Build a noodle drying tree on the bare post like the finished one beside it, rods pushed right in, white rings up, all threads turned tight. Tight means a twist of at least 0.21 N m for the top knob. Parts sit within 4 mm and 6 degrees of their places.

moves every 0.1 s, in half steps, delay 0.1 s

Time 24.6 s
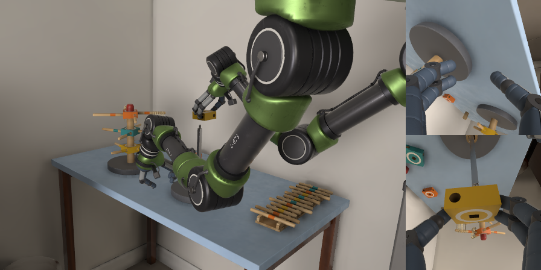C515 R502568575460583538431500427054t500465645i512535646m488535646e569572499 L468622545528582550409540486046t500532646i512469646m488470646e508583444

R484522505
R493524501
R500520500501500503500
R503518499
R503516499
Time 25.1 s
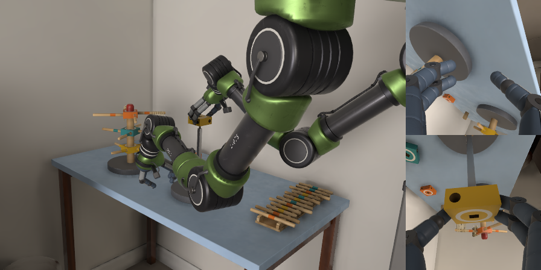C515 R499573576458580542430500429054t500465645i512535646m488535646e570573497 L468622545528582550409540486046t500532646i512469646m488470646e508583444

R501518498
R501518498
R501516498
R503516499
R503516499
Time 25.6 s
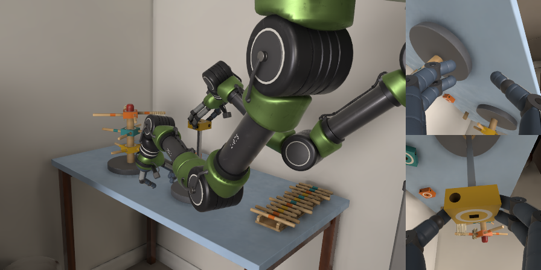C515 R499577576457580542430500429053t500465645i512535646m488535646e571575496 L468622545528582550409540486046t500532646i512469646m488470646e508583444

R504514497
hold
hold
hold
hold
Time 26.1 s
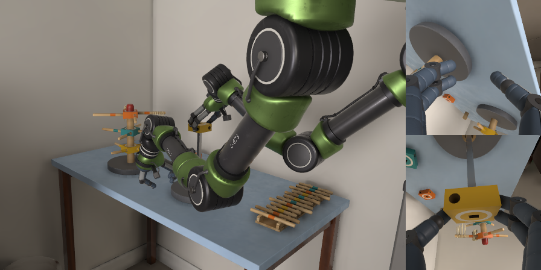C515 R499579576457580541430500429053t500465645i512535646m488535646e572576496 L468622545528582550409540486046t500532646i512469646m488470646e508583444

R503518499
R502542501
R502570501
R502584501
R502596501
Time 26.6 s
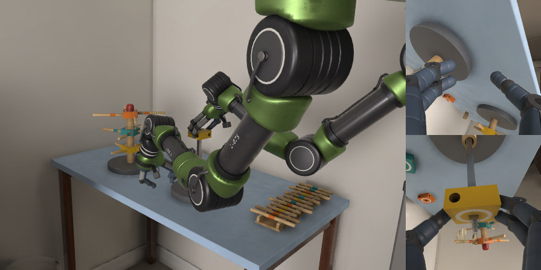C515 R499587576457580541430500429053t500465645i512535646m488535646e574578494 L468622545528582550409540486046t500532646i512469646m488470646e508583444

R502600501
R502600501 L500498500
R500600500
R500600500
R500596500
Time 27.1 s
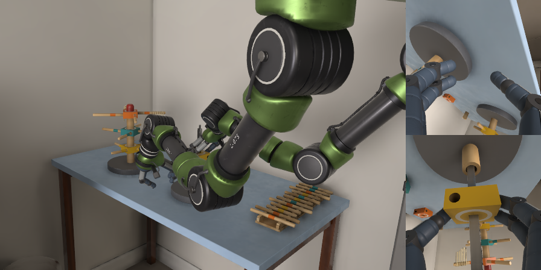C515 R499609576457580542430500429053t500465645i512535646m488535646e579583491 L468622545528582550409540486046t500532646i512469646m488470646e508582444

R502574501t500532490i500475493m500473492
R502550501t500525494i500481496m500480495
R502524501t500508499i500493499m500493499
Rt500499500i500501500m500501500
Rt500498500i500502500m500502500 L503498499
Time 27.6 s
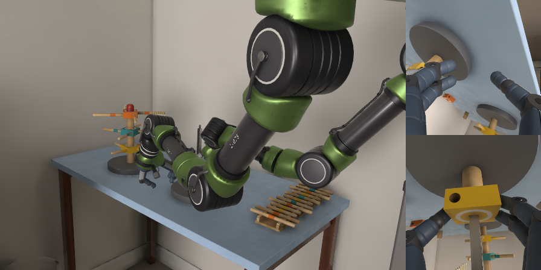C515 R499622576457580542430500429055t500464645i512536646m488536646e581584489 L468622545528582550409540486046t500532646i512469646m488470646e508582444

Rt500497500i500503500m500503500
Rt500496500i500503500m500503500
R501496498t500493500i500507500m500506500
Ri500505500
Ri500503501m500503501
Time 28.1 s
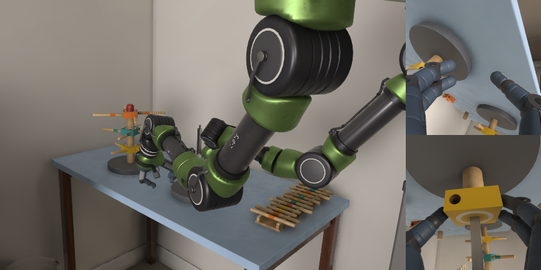C515 R499622577457580542430500429067t500458645i512542646m488541646e580584490 L468622545528582550409540486046t500532646i512469646m488470646e508582444

hold
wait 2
R512480490
R524458478
R543434463498500499500 L507496499499504502500
R561424454497500496500t500505501i500496500m500496500 L514492498498510504500t500495500i500504501m500504501
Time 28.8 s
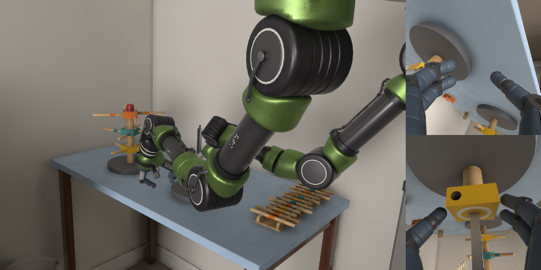C515 R501619575457580542430500429071t500455645i512544647m488543647e582586489 L468622545528582550409540486046t500532646i512469646m488470646e508582444

R592442459491498491500t500512501i500488500m500488500 L527488500496518507500t500488500i500511500m500511500
R619472467485496486500t500512500i500488500 L535486502494524508500t500488500i500512500m500512500
R641500481480496481500t500512500i500488500m500488500 L538486503493526510500t500492500m500508500
R648512491478496478500t500513500i500488500m500487500 L537486503493526510500t500492497i500506498m500506498
R650516499478496478500t500512500i500488500m500487500 L538486501495526511500t500497500i500503500m500503500
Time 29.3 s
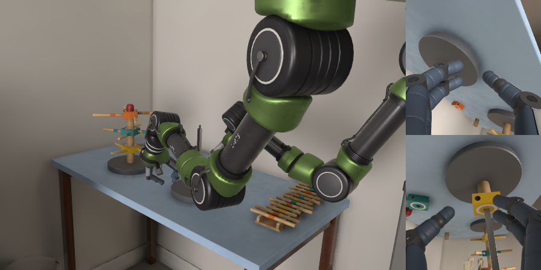C515 R521609567462586535431499428048t500467646i512532647m488532647e592592484 L473620545530585543406535497024t500520646i512480646m488480647e510582445

R649516501478496478500t500512500i500488500m500487500 L536486500496526509500t500492498i500505499m500506499
R649518501477496479500t500505499i500496499m500496499 L536486500496526509500t500484493i500512496m500513496
R649518501478494480500t500515494i500489496m500489496 L533488501494526508500t500498500i500501500m500501500
R648520500478494480500t500503499i500498499m500497499 L535486502493526510500t500506503i500498502
R648522498478496480500t500511496i500491498m500490497 L535486502493524510500i500495503m500494503
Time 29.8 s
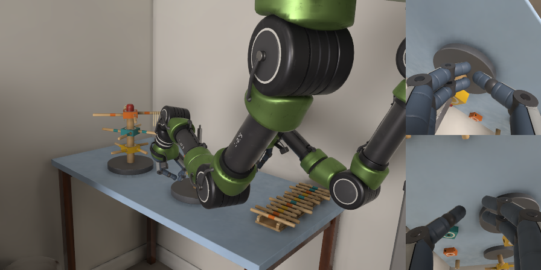C515 R554614567476595518433497425018t500483644i512518646m488518646e605596482 L481617545532589534405528515000t500507641i512489644m488490644e513582446

R647522497478496480500t500495503i500501502m500502502 L536486500496524509500t500506502
R645524496478496480500t500502500i500498500m500498500 L536486500496524509500
R637528494480496481500t500494503i500503502m500504502 L534488499496526509500
R624534493482496482500 L534488499494524508500
R591542492487498487500 L530488499495522506500
